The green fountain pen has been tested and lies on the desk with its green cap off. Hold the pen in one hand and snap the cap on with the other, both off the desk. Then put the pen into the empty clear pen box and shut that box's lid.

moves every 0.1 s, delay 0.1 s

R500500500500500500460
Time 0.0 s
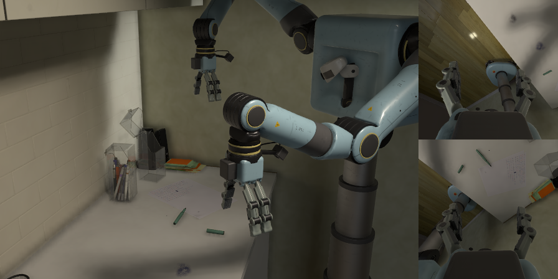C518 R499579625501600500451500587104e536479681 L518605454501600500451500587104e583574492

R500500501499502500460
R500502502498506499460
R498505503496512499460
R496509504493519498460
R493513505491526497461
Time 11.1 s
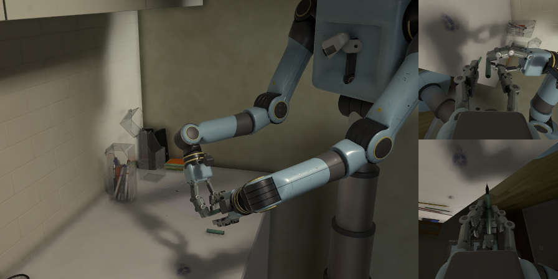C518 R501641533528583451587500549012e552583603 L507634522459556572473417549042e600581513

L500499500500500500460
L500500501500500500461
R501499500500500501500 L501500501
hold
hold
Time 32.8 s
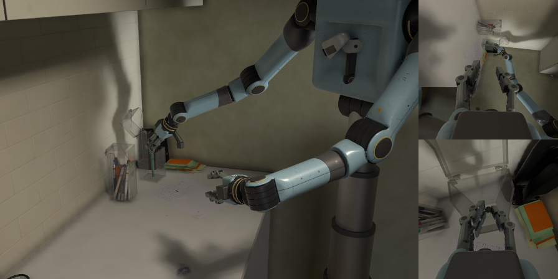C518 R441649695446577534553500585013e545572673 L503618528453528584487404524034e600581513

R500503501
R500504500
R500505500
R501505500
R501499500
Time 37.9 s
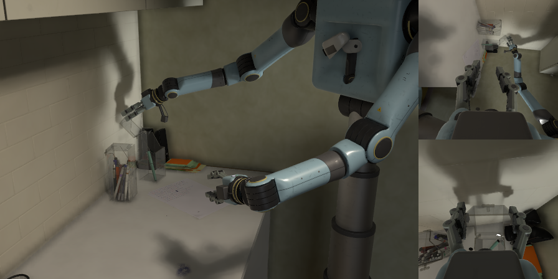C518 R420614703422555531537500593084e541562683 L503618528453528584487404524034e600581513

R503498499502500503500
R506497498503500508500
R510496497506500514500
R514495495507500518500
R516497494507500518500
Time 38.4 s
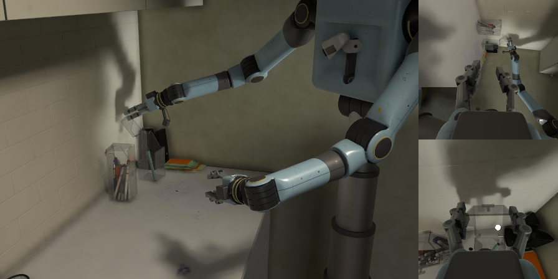C518 R423612702414536535537500593085e548565686 L503618528453528584487404524034e600581513

R515498493507500517500
R514499494506500516500
R514500494506500515500
R518503492505500513500
R524507491504500510500
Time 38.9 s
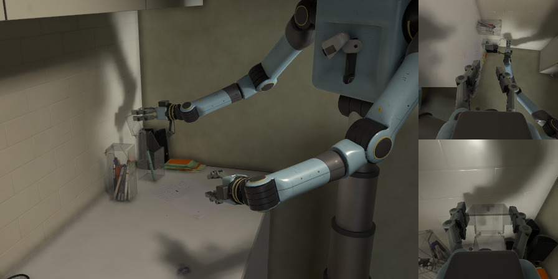C518 R431611698407505537537500593084e555573682 L503618528453528584487404524034e600581513

R526514490502500506500
R525519491
R522523492
R519525493
R517529494
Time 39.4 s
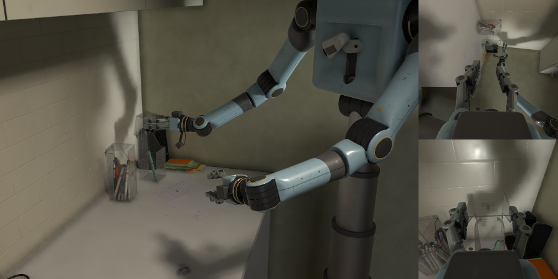C518 R444622693407499536536500593085e563578679 L504618528453528584487404524034e600581513

R514531496
R509532498
R505532499
R502529500
R500524500
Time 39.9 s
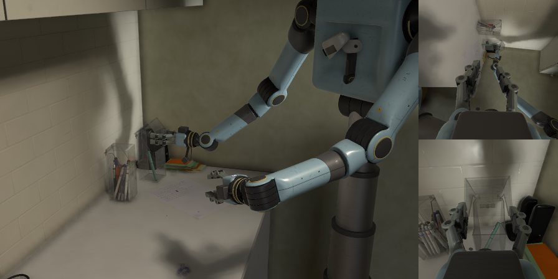C518 R448636692407499536536500593084e560584668 L503618528453528584487404524034e600581513

R499517501
R499511500
R499505501
hold
hold
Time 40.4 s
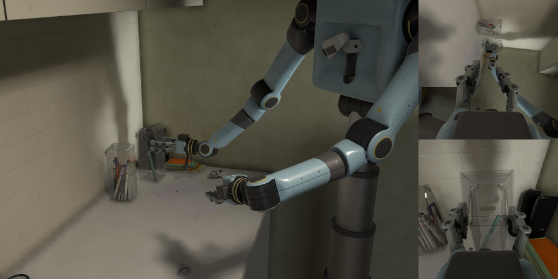C518 R447641692407499537537500593084e555584662 L503618528453528584487404524034e600581513

hold
hold
R500501500
R500501501
hold
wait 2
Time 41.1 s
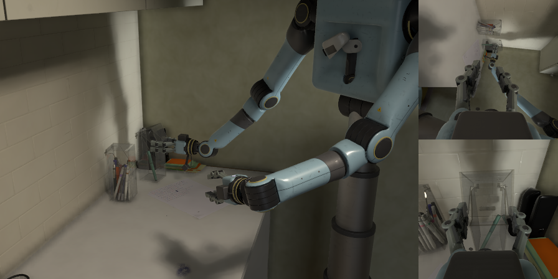C518 R447641692407499536536500593084e555584662 L503618528453528584487404524034e600581513

R500500500500500499516
hold
hold
hold
R501499500
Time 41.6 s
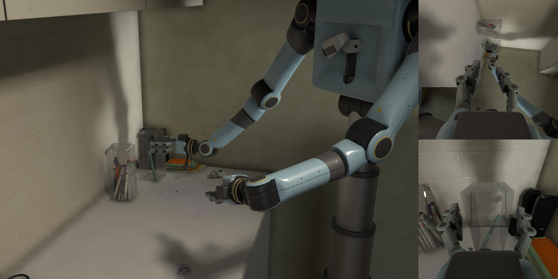C518 R447642692407500536536500593104e555584662 L503618528453528584487404524034e600581513

R509496497
R518491494
R521482493499500497500
R517473494498500494460
R510467496497500492460
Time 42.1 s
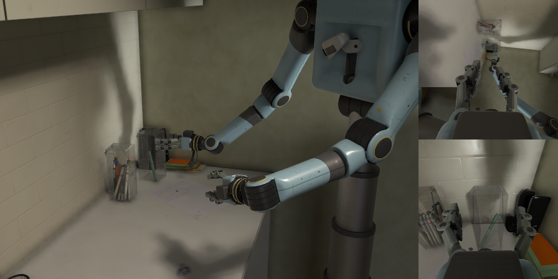C518 R456633689407507537537500593100e570583676 L504618528453527584487404524034e600581513

R502465499496500491460
R492469503496500490460
R484475508496499490460
R480487511497500491460
R481497511498500493460
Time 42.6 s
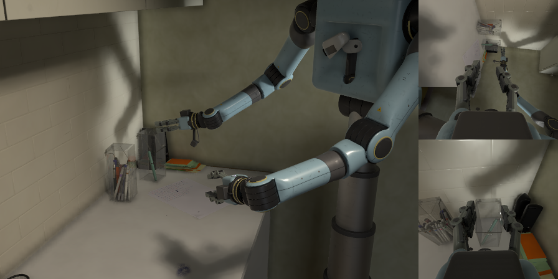C518 R450622692410526536537499593032e569569692 L503618528453528584487404524034e600581513

R488501508499500497461
R496500503499500499500
hold
hold
hold
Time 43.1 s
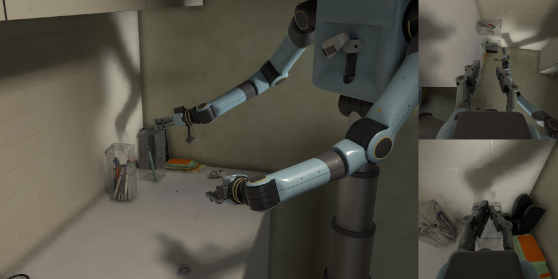C518 R447622693411528535537500593000e566568692 L503618528453528584487404524034e600581513

hold
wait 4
R503504499
R506509498
R505511499
R502510500
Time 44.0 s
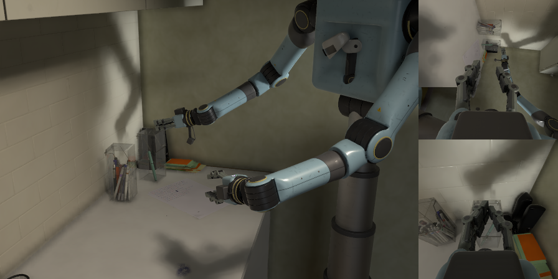C518 R449624693411528535537500593000e567570691 L503618528453528584487404524034e600581513

R501510500
R501513500
R501513500
R501515500
R501516501
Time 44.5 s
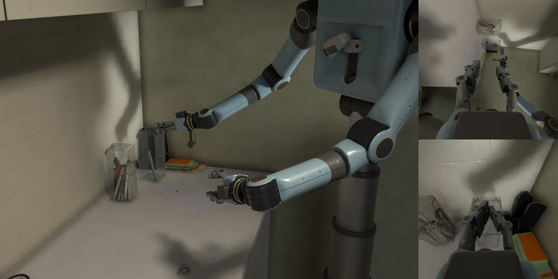C518 R449626693410525536537499593000e567572688 L504618528453527584487404524034e600581513

hold
hold
hold
R500506501
R501496500498500496540
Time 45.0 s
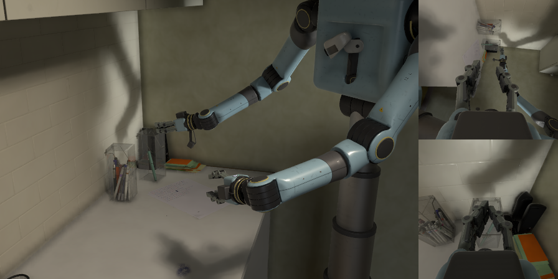C518 R449626693410526536537500593000e567572689 L504618528453527584487404524034e600581513

R505484493499500497540
R511474484499500499540
R519477474500500500540
R523484469500500500540
R524489468500500500540
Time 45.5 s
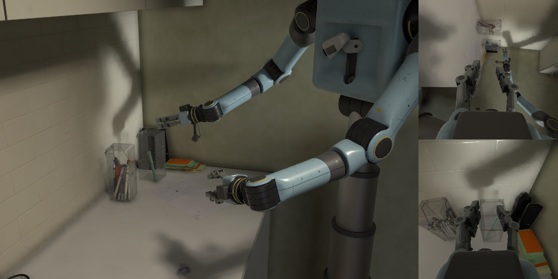C518 R457616681411528535537500593058e571566695 L504618528453528584487404524034e600581513

R522490469500500500540
R518492475500500500539
R513494482
R507497490
hold
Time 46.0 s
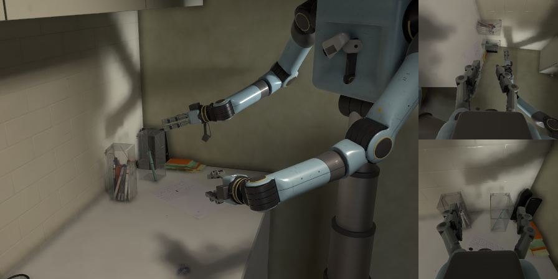C518 R464613672411528536537500593104e576569694 L503618528453528584487404524034e600581513

hold
hold
hold
hold
hold
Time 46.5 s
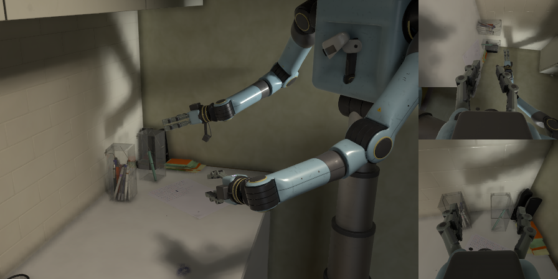C518 R464613672411528535537500593104e577569694 L503618528453528584487404524034e600581513

hold
hold
hold
hold
hold
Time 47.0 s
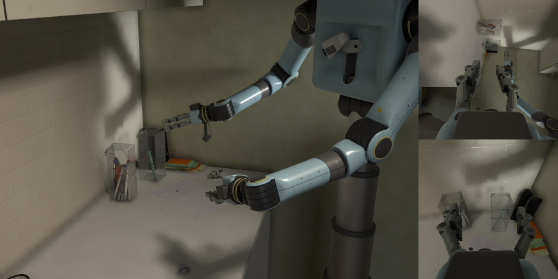C518 R464613672411528535537500593104e577569694 L503618528453528584487404524034e600581513

done
